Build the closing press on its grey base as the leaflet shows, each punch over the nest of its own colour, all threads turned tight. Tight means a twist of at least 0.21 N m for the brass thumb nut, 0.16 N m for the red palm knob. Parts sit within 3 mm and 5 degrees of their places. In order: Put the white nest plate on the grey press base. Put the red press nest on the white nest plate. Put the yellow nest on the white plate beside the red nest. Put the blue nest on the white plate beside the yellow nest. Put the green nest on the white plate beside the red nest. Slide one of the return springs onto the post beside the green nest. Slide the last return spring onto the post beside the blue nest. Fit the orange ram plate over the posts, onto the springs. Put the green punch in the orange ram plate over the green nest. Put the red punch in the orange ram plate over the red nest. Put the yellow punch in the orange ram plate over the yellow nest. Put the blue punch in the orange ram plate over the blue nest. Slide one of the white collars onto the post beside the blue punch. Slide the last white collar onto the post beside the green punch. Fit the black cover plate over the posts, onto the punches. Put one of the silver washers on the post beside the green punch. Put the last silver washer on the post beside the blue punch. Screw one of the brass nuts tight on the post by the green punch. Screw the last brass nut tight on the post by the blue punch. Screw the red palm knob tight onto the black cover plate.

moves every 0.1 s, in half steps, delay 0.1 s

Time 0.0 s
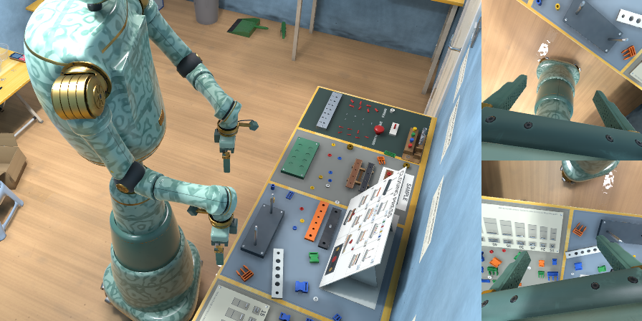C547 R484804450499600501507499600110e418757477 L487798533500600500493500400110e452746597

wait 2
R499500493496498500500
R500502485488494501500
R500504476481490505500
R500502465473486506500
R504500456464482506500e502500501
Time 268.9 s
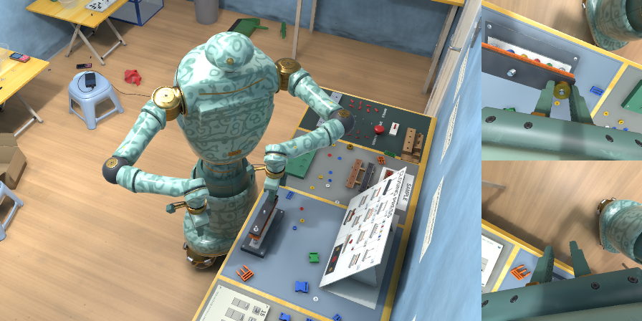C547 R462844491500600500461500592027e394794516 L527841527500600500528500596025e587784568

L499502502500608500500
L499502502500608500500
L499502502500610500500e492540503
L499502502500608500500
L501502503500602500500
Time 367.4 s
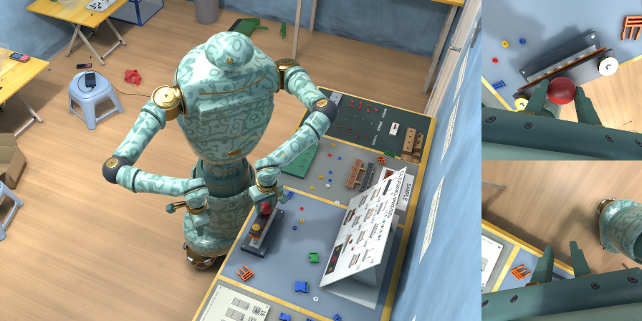C547 R462844491500600500461500592027e394794516 L519838509500600500407500464042e569767559

L500500500499608502500e507530499
L500500500499610502500
L500500500499608502500
L500500500499610502500
L500500500499608502500
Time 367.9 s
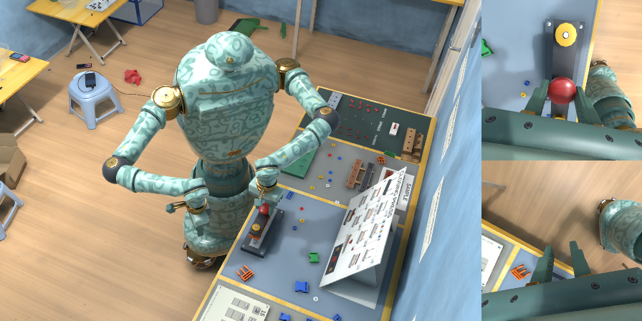C547 R462844491500600500461500592027e394794516 L519838509500600500416500554042e571776559

L502500501500608500500
L502500501502610501500
L502502501502610501500
L502502501502610501500
L502502501500608500500
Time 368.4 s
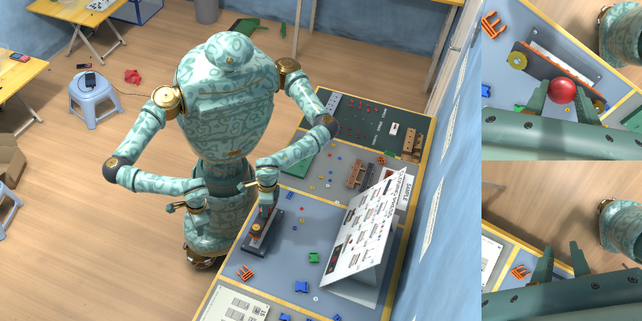C547 R462844491500600500461500592027e394794516 L519838509500600500514500599042e571784559

L502502501500608500500
L502502501500610500500
L502502501500610500500
L502502501500608500500
L502502501500600500500
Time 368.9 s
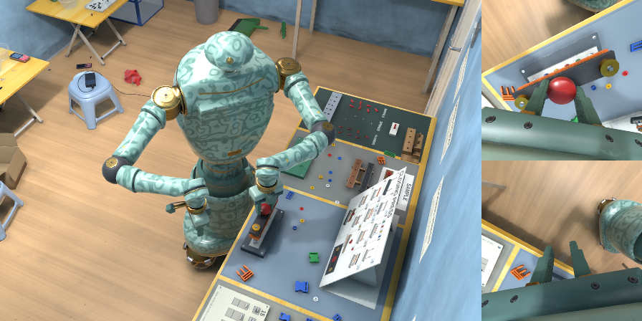C547 R462844491500600500461500592027e394794516 L519838509500600500588501548042e570793560

L502502501500562500500
L502502501500524500510
hold
L499500502
hold
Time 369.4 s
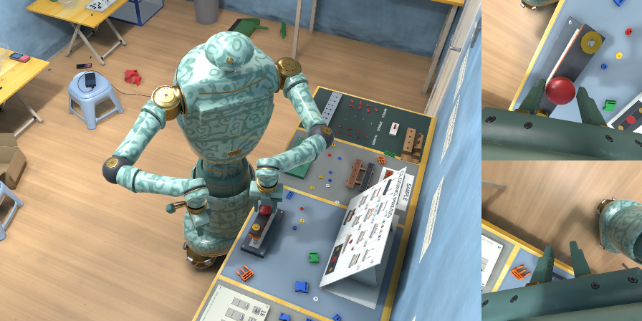C547 R462844491500600500461500592027e394794516 L519838509500600500600500490052e569796560

L497498501500492500500
L499498502500462500500
L499498502500430500500
L499498502501416498500e506482501
L500500500501414498500
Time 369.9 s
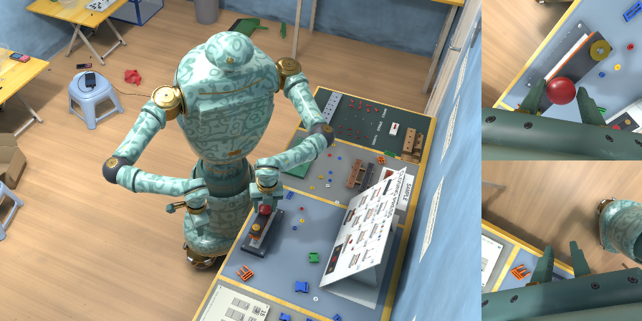C547 R462844491500600500461500592027e394794516 L519838509500600500599500510052e570794560

L500500500500414500500
L502498501500418500500
L499498502500452500500
L499498502500482500500
hold
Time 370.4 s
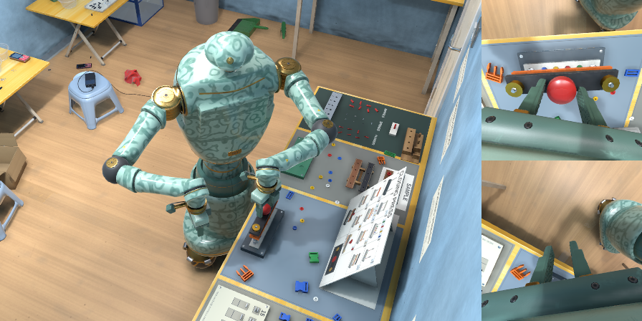C547 R462844491500600500461500592027e394794516 L519838509500600500564500577052e571789559

hold
L499498502500502500460
L499500502500502500460
L499500502500500500460
L499500502500500500490
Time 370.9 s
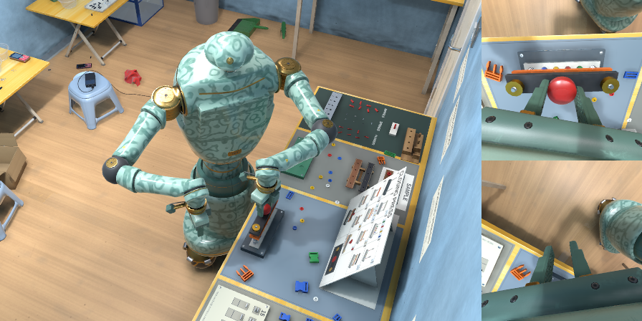C547 R462844491500600500461500592027e394794516 L519838509500600500562500578042e571788559

L499500502500500500490
L499500502500500500490
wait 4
L499500502500532500500
L499500502500566500500
L501500503500576500500
L501500503499578502500
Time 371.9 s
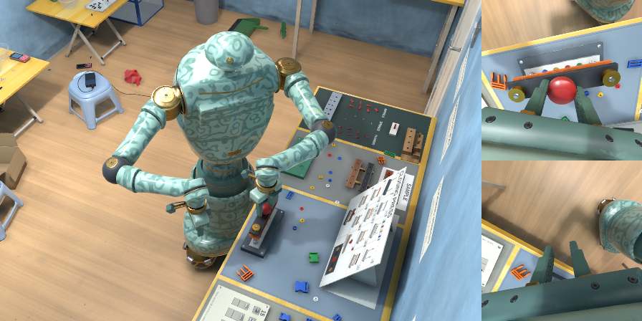C547 R462844491500600500461500592027e394794516 L519838509500600500579500562042e570790559

L501500503500578500500
L501500503500574500500
L501500503499568502500
L501500503500562500500
L501500503500556500500
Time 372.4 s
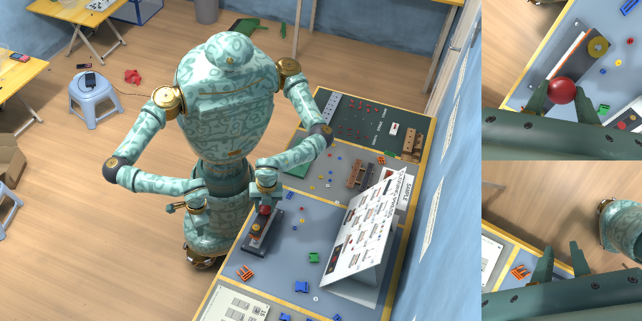C547 R462844491500600500461500592027e394794516 L519838509500600500600500497042e569795560

L501500503502552501500e492522503
L501500503502546501500
L501500503499536502500
L501500503499532502500
L501500503502530501500
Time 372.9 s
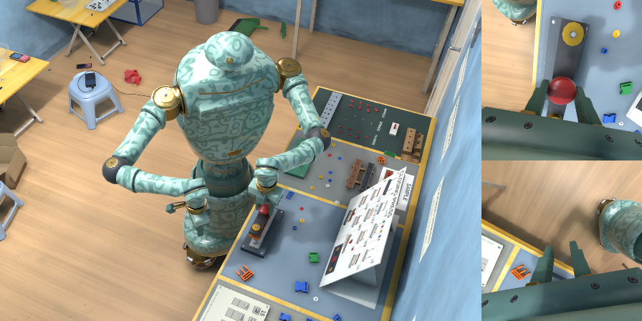C547 R462844491500600500461500592027e394794516 L518838509500600500588500453042e567800560

L501500503502530501500
L503500503502532501500
L503500503502532501500
L503500503502530501500
L501498503500498500500
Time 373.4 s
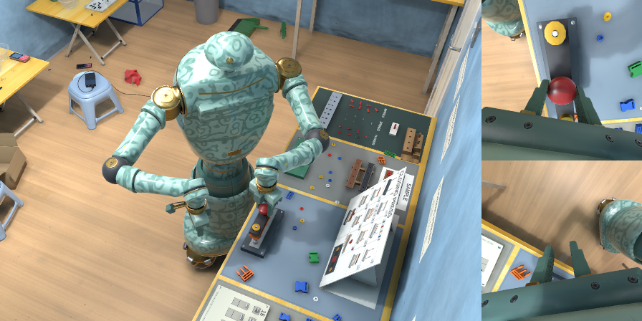C547 R462844491500600500461500592027e394794516 L518838509500600500571500430042e566802561

hold
hold
L501498503500498500500
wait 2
L501498503500508500500
L501498503500520500500
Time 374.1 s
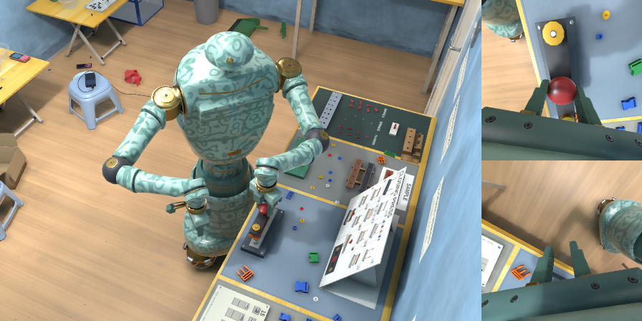C547 R462844491500600500461500592027e394794516 L518838509500600499571499430042e566802561

L501498503500520500500
L501498503500512500500
hold
hold
L499498502500500500500
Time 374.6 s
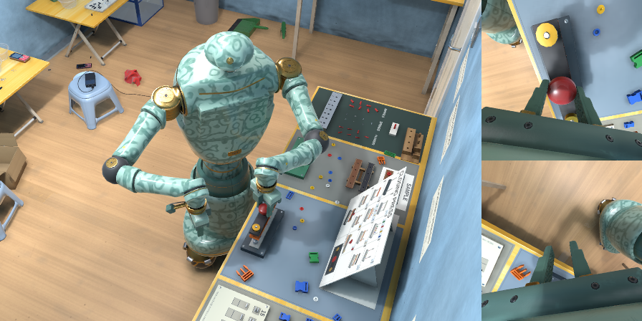C547 R462844491500600500461500592027e394794516 L518838509500600499563499422042e566803561

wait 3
L501498503500500500510
L501498503500500500509
L500496500
L500482500
L501466503
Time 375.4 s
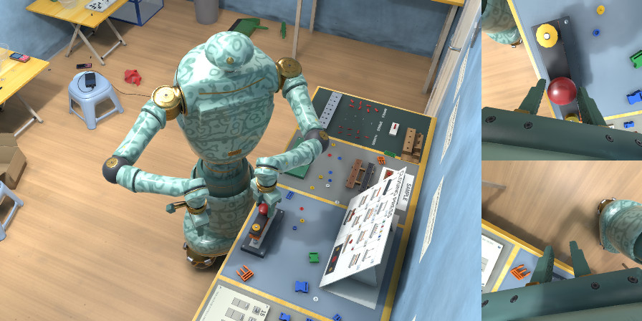C547 R462844491500600500461500592027e394794516 L519838509500600499563499422052e566802561

L506462507
L514464513
L532466527
L549466541
L564466552
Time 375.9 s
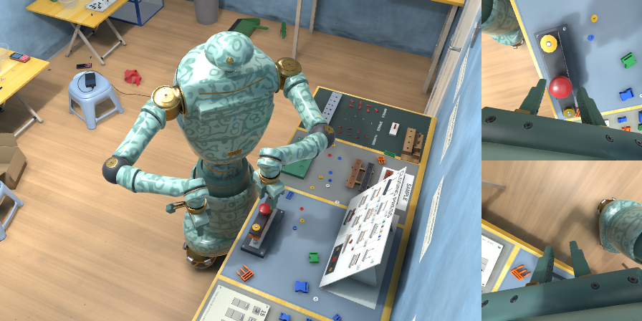C547 R462844491500600500461500592027e394794516 L521829511500600499563499422051e572795561

L571468557
L572470560e580464551
L572472560e576464555
L566476558
L558480552
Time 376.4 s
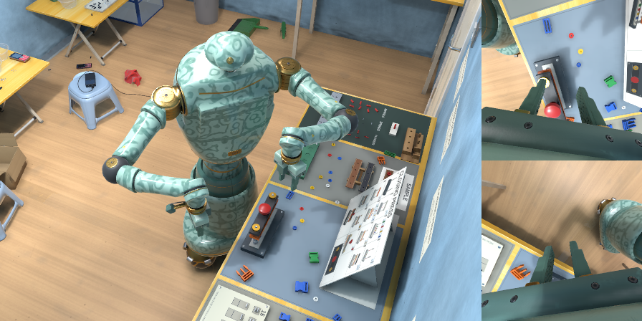C547 R462844491500600500461500592027e394794516 L541820527500600499563499422051e593787573

L543484536
L529490524
L514494513
hold
hold
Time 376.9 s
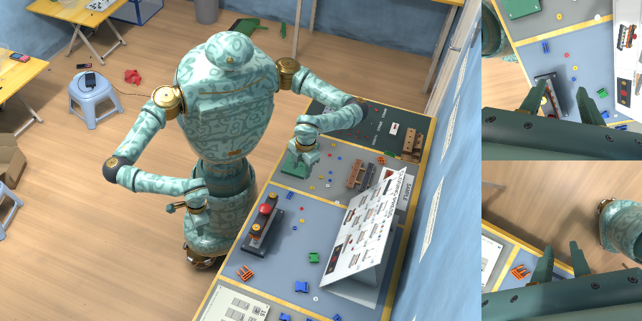C547 R462844491500600500461500592027e394794516 L551817536500600499563499422051e602783583

hold
hold
hold
hold
hold
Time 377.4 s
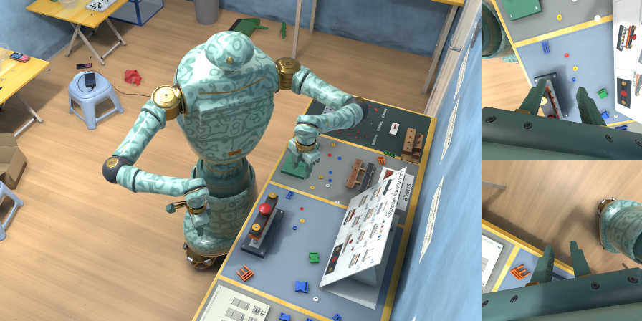C547 R462844491500600500461500592027e394794516 L551817536500600500563499422051e602783583

hold
hold
hold
hold
hold
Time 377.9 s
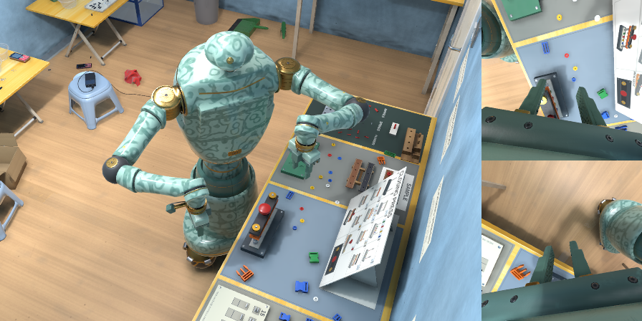C547 R462844491500600500461500592027e394794516 L551817536500600500563499422051e602783583

done
